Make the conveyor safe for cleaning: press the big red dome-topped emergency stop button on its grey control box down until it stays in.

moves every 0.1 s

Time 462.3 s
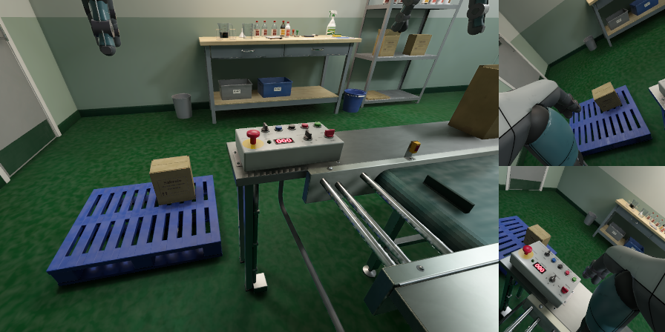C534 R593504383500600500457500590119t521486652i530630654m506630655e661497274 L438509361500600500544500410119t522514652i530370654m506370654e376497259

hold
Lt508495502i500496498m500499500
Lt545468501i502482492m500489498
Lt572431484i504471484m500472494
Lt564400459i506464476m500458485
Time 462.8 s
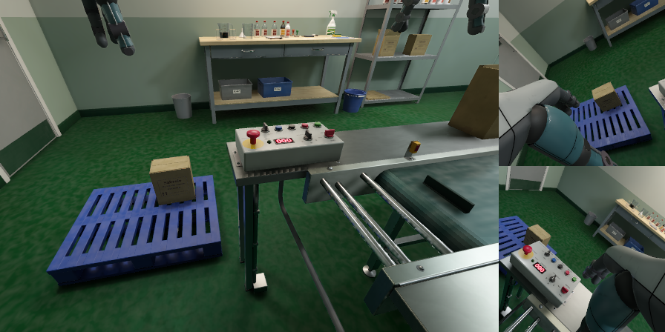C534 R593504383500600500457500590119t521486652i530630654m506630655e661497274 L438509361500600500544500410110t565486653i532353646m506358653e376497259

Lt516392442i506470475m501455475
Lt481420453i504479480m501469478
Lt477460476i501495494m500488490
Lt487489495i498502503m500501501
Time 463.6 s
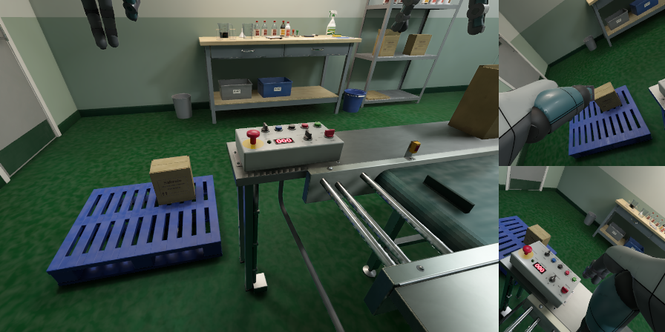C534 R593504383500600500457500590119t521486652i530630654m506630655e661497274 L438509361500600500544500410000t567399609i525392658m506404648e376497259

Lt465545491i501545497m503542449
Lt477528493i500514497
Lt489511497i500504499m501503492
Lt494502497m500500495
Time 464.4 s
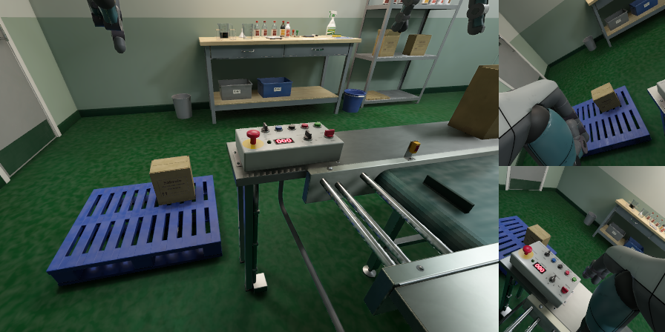C534 R593504383500600500457500590119t521486652i530630654m506630655e661497274 L441511364500600500544500410000t530445601i525437655m509446593e379497262

L529512528e524500525
L533514532e529500528
L536516534e532501529
L537517534e533505529
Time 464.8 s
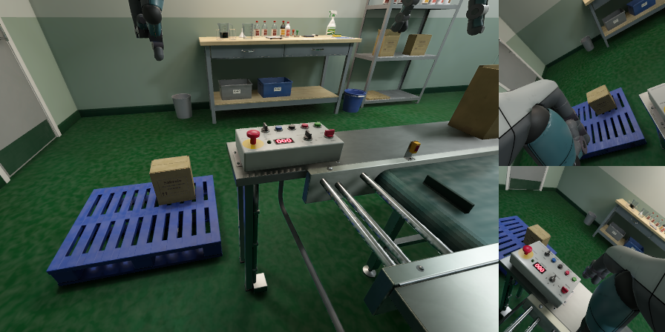C534 R593504383500600500457500590119t521486652i530630654m506630655e661497274 L454516377500600499544500410000t530446600i526440654m509446593e391497274

L536517534e534506528
L535518534e535507527
L536519534e537506526
L536520534e538506524
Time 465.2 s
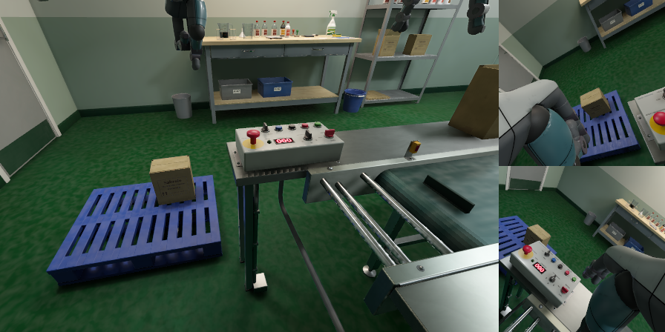C534 R593504383500600500457500590119t521486652i530630654m506630655e661497274 L469524391500600499544499410000t530446600i526440654m509446593e406500285

L535521534
L534523533
L533526532
L532527532e539514518
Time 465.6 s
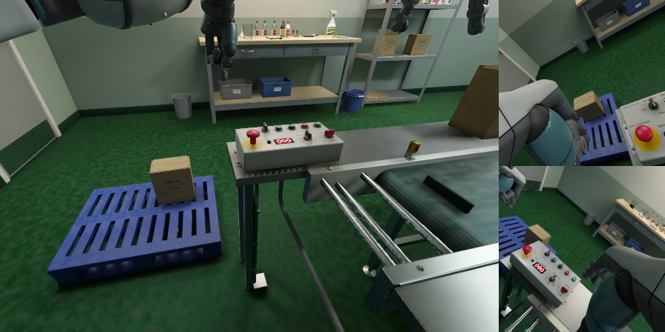C534 R593504383500600500457500590119t521486652i530630654m506630655e661497274 L484533405500600499544499410000t530446600i526440654m509446593e423504295

L532529530e539514516
L531531529e539517515
L528535527e536519513
L524540524
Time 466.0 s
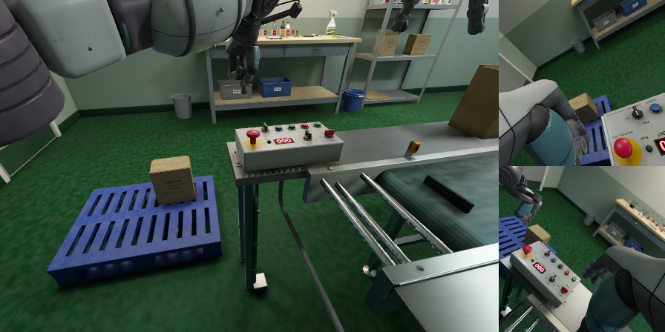C534 R593504383500600500457500590119t521486652i530630654m506630655e661497274 L496546417500600499544499410000t530446600i526440654m509446593e440511302

L519540519
L513540514
L507533508
L503524503
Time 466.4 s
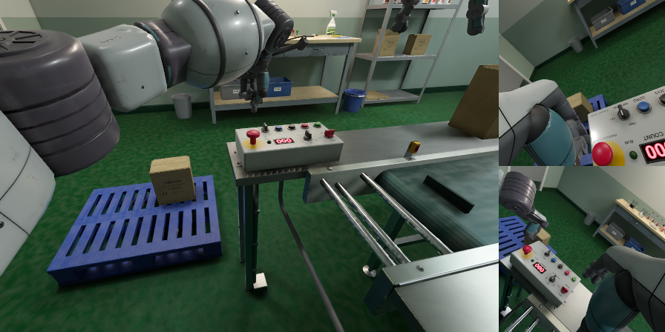C534 R593505383500600500457500590119t521486652i530630654m506630655e661498274 L502562424499600499544500410000t530446600i526440654m509446593e448521305

L501514501
Le497500500
hold
hold
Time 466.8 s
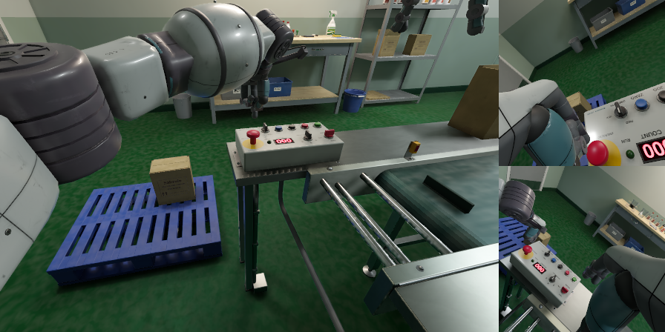C534 R593504383500600500457500590119t521486652i530630654m506630655e661498274 L503566424500600500544500410000t530446600i526440654m509446593e448522306

L500501500
L498509499
L497518499
L496523499e492508500
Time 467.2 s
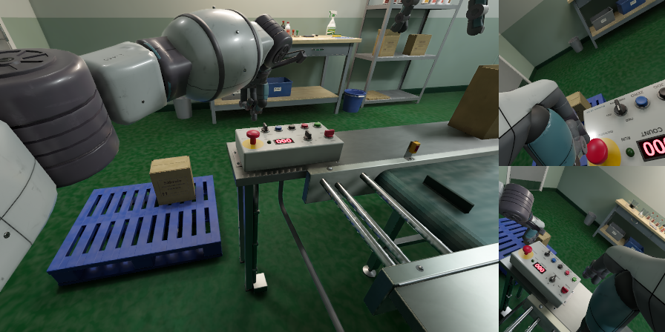C534 R593504383500600500457500590119t521486652i530630654m506630655e661498274 L502569424499600500544500410000t530446600i526440654m509446593e446524306

L497523499
L499519499
L500516499
L500513500
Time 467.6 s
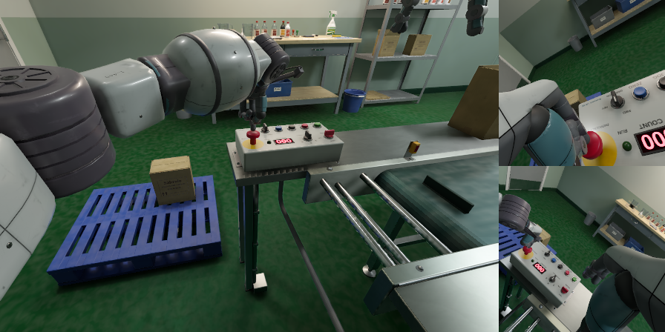C534 R593505383500600500457500590119t521486652i530630654m506630655e661498274 L501577424500600500544501410000t530446600i526441653m509446593e445528306

L500515500
L500518500
L499514500
L500515500499501500500
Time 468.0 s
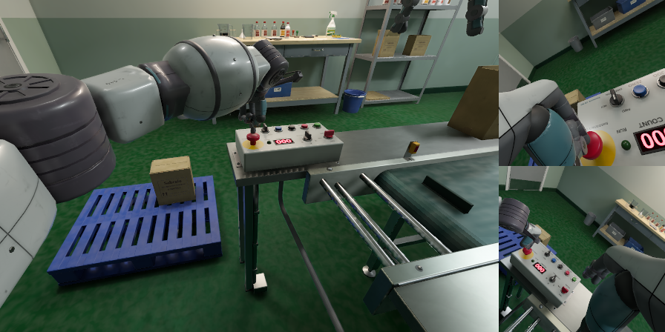C534 R593505384500600500457500590119t521486652i530630654m506630655e661498274 L501580424500600501544501410000t530446600i526442653m509446593e444530307

hold
Li499498501
hold
L500514500i499497501
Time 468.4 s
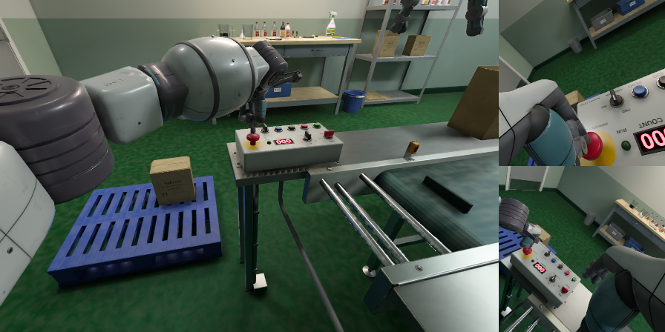C534 R593505384500600500457500590119t521486652i530630654m506630655e661498275 L501579425500600502544502410000t530446600i526442653m509446593e443530307

L500508499
L501499499
L500484499i499497501e504488500
L501467498e504480498
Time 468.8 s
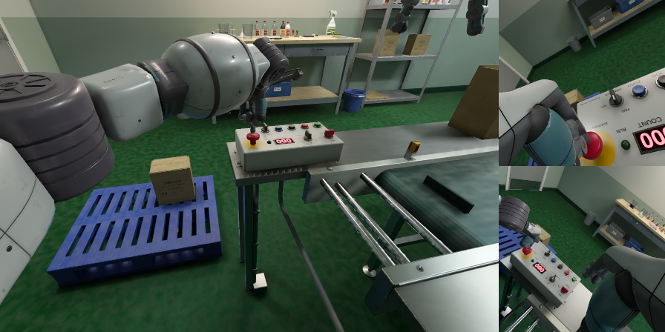C534 R593505383500600500457500590119t521486652i530630654m506630655e661497273 L501577423500600500544500410000t530446600i526439654m509446593e444528306

L502455494i500501500e503476497
L504453492e504474497
L505456490
L506462489i500501500
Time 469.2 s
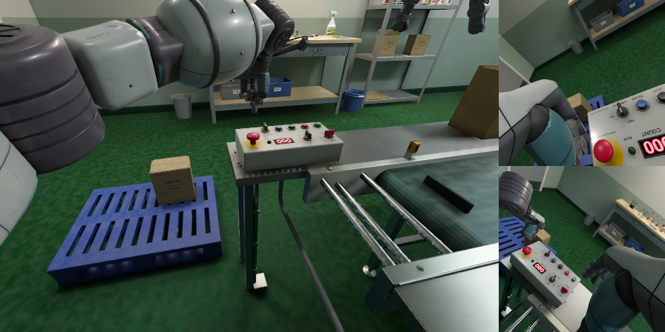C534 R593504383500600500457500590119t521486652i530630654m506630655e661497274 L503558421500600501544501410000t530446600i526440654m509446593e445518304

L505473490
L504481492
L502491495
L501497498
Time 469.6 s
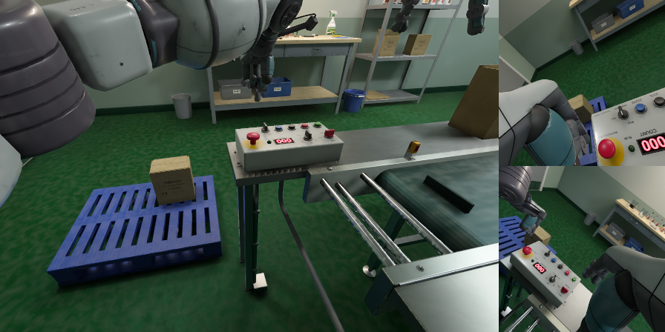C534 R593504383500600500457500590119t521486652i530630654m506630655e661498274 L505549417500600500544501410000t530446600i526440654m509446593e444513303

hold
hold
hold
hold
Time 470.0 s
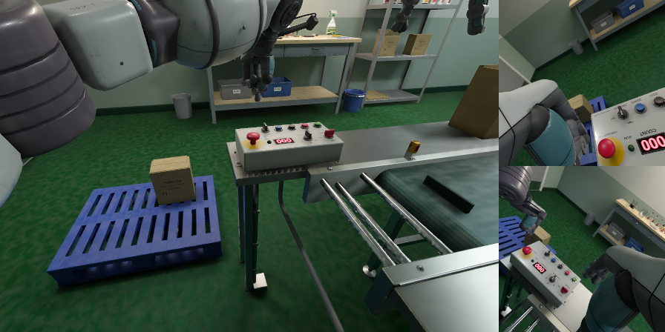C534 R593504383500600500457500590119t521486652i530630654m506630655e661497274 L505550417500600500544500410000t530446600i526440654m509446593e445513303

hold
hold
hold
hold
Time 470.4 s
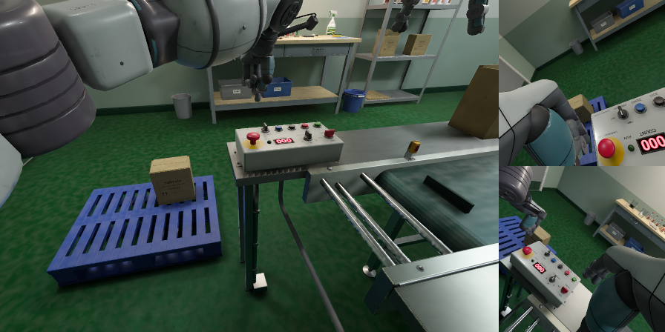C534 R593504383500600500457500590119t521486652i530630654m506630655e661498274 L505550417500600500544500410000t530446600i526440654m509446593e445513303

hold
hold
hold
hold
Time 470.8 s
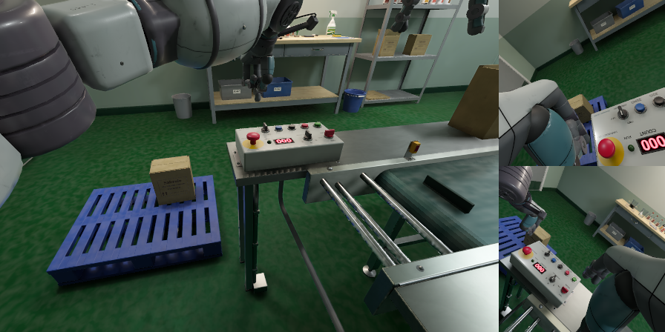C534 R593504383500600500457500590119t521486652i530630654m506630655e661498274 L505550417500600500544500410000t530446600i526440654m509446593e445513303

done
